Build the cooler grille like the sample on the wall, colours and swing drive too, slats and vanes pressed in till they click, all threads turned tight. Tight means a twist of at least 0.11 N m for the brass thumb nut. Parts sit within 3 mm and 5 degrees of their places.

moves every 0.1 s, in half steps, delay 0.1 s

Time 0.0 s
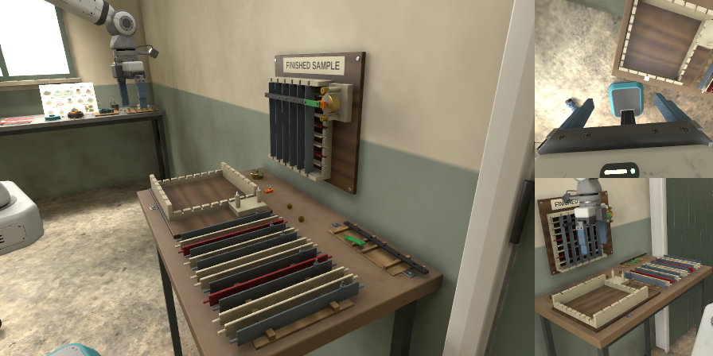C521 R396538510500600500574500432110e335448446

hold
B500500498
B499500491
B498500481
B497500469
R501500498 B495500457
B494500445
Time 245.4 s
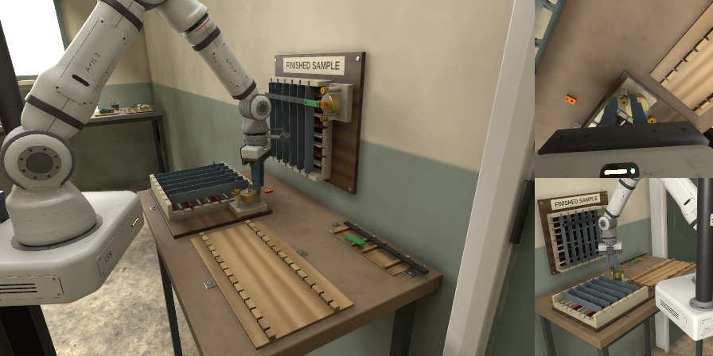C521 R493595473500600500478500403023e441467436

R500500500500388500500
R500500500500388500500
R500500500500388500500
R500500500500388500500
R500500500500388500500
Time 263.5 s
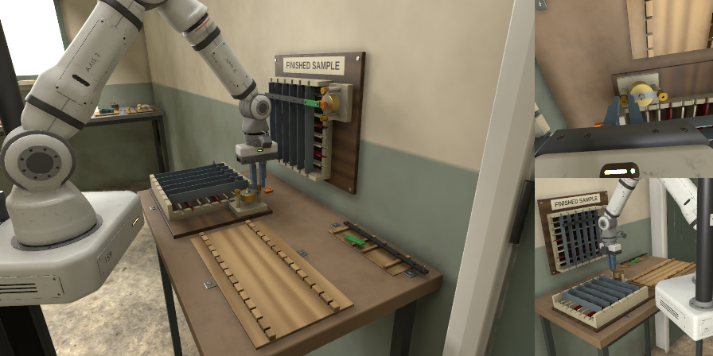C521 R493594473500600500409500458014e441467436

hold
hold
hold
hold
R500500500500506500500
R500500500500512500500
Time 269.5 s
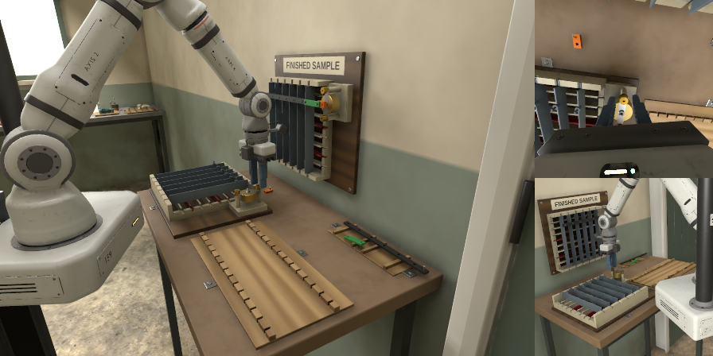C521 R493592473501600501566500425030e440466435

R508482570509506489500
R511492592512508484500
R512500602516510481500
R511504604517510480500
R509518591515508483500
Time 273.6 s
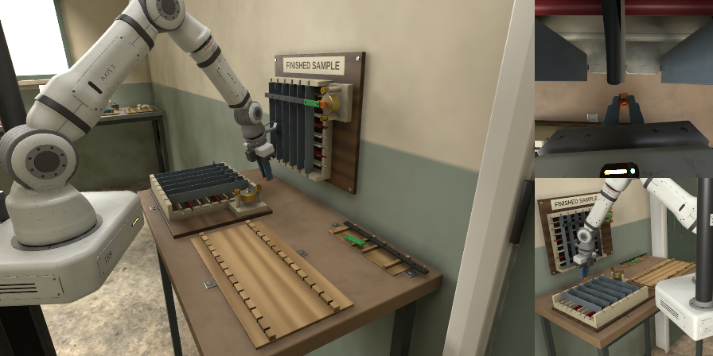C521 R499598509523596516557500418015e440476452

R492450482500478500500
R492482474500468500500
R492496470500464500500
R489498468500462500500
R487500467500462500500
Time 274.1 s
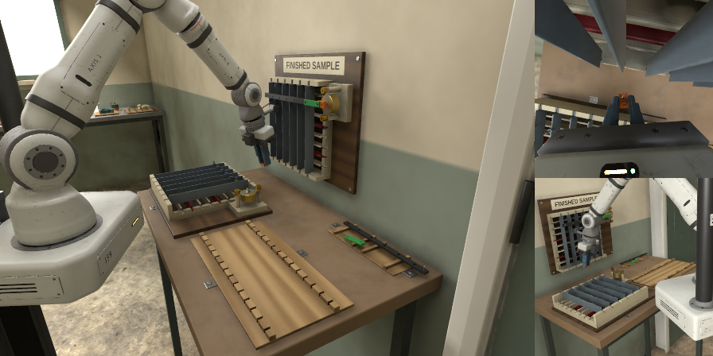C521 R497586504519596521573500431015e436467443

R487500467500462500500
R488500465498462499500
R488500465497462501500
R488500465499462502500
R485500466500462500500
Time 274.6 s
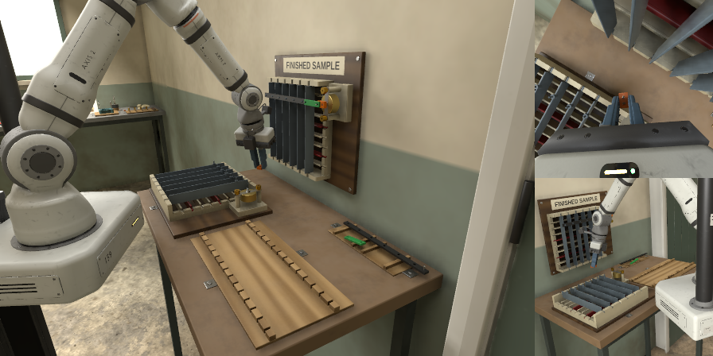C521 R494586495511596525592500460015e436464437

R486500464500462500500
R488500465500462500500
R488500465500462500500
R488498465500462500500
R486498464500462500500
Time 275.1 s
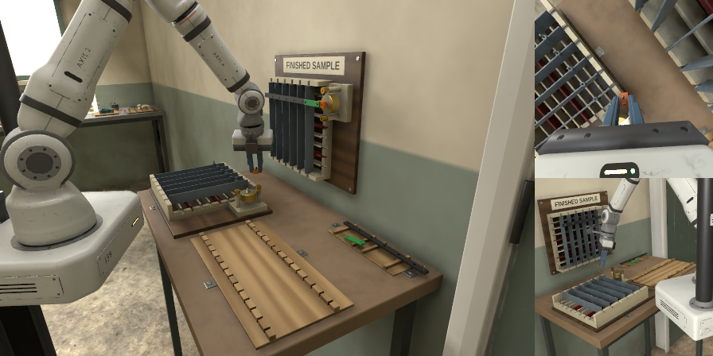C521 R491586486502596528600500495015e436462432

R486500464500462500500
R486500464500464500500
R486500464498464499500
R488502465498464499500
R489504471499466502500
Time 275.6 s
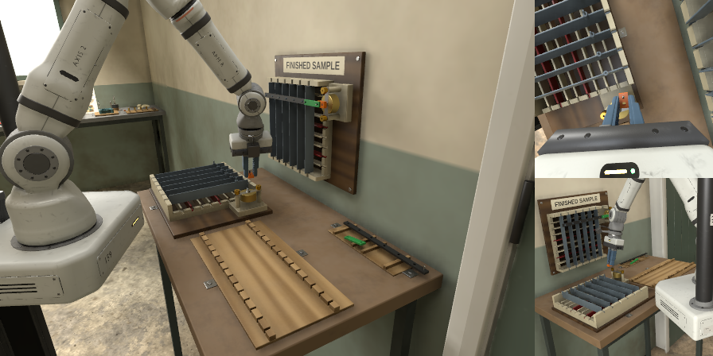C521 R487586476493596527596499529015e436461427

R493506477499474502500
R495510485500484500500
R496516491500492500500
R499516495
R501510498
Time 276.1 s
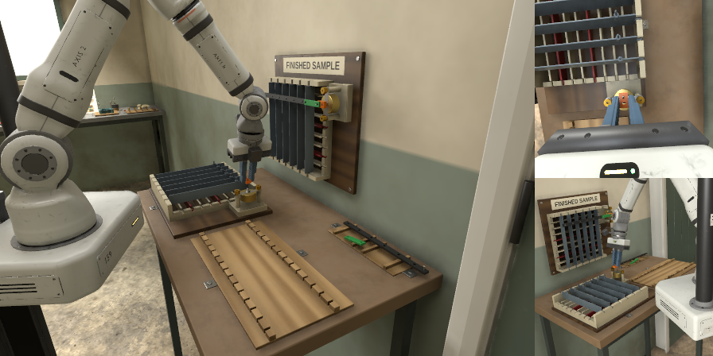C521 R485589470487596524588500548015e439462426

R500504500
hold
hold
R498504499501500498500
R497508501
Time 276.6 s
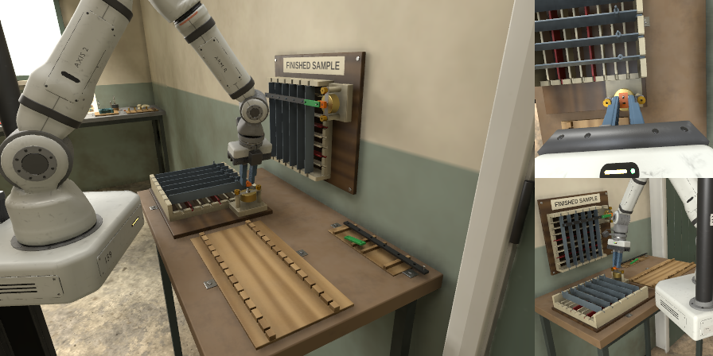C521 R485590470487596524588500548015e439462426

R499510502
R502510501498502499500
R500510500
R498510499500500500500
R500508500
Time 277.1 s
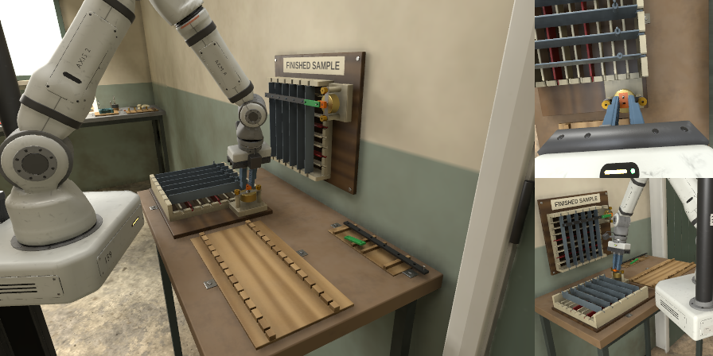C521 R485593470488596524588499547015e441463427

R500506500
hold
R500502500
hold
hold
R500502500500500500510
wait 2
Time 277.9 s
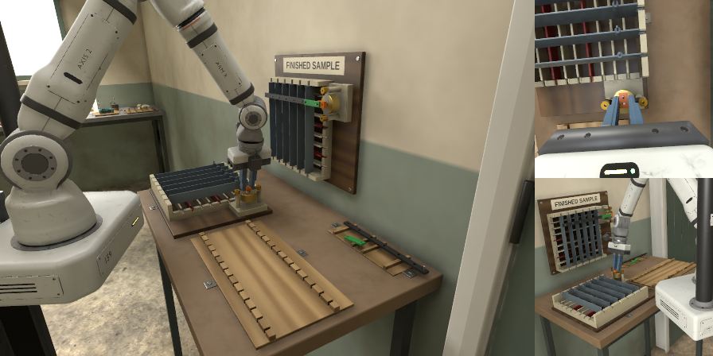C521 R485594470488596524588499547019e441464428

hold
R500492500
R500480500
R513474489498500499500
R541478470498500496500
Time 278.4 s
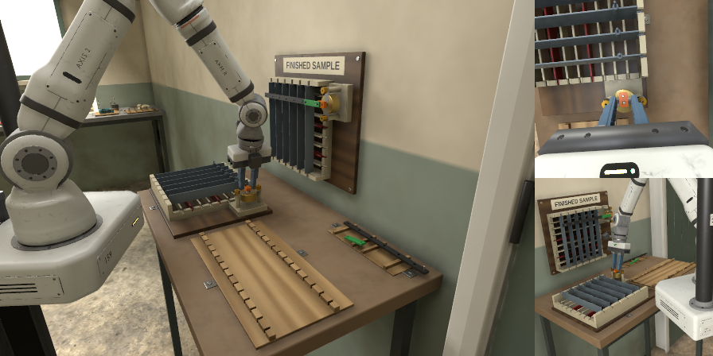C521 R485591470488596524588499548025e440463427

R567486453496500495500
R583494442494502494500
R590500437495502493500
R591502435495500493500
R591500435493500491500
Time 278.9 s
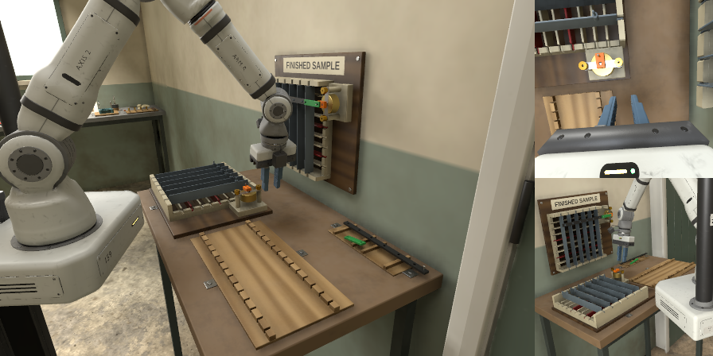C521 R505589456493598520588497547025e446465421

R589500436493502491500
R589500436493502491500
R591500435493500491500
R593500436493500491500
R590500437493502491500
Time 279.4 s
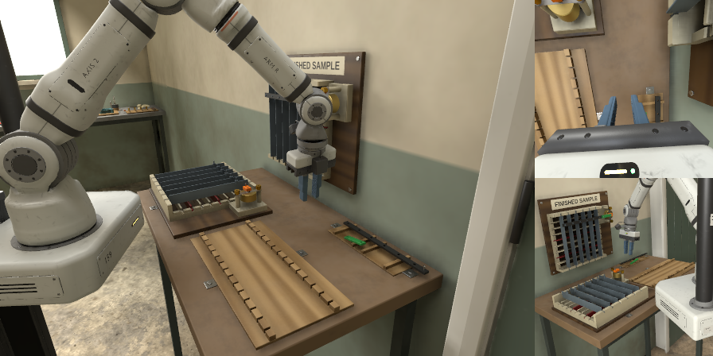C521 R529589438500599515588493547025e456471415

R589500436493502491500
R590500437495500493500
R590500437495500493500
R591500435493502491500
R587508439493502491500
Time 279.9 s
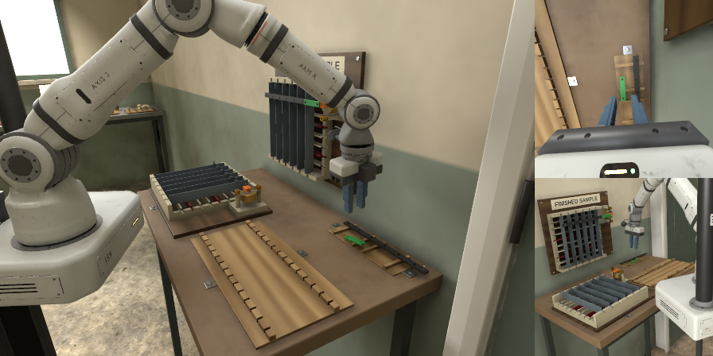C521 R553589421506599510588490547025e468482408

R578524446493500491500
R559542458495500493500
R533554475
R513550489
R504536498
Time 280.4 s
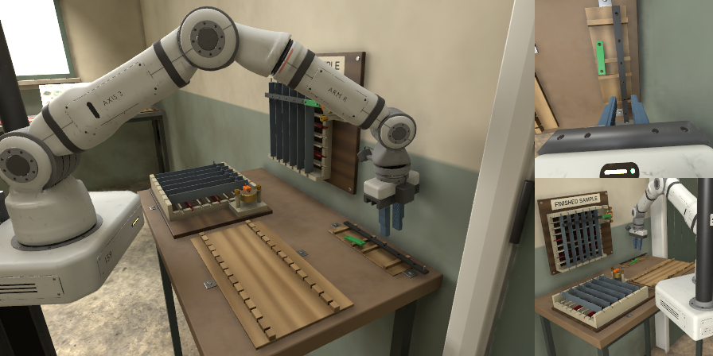C521 R569600409511599506588488547025e479498403

R502520501
R499510502
R499504502
hold
hold
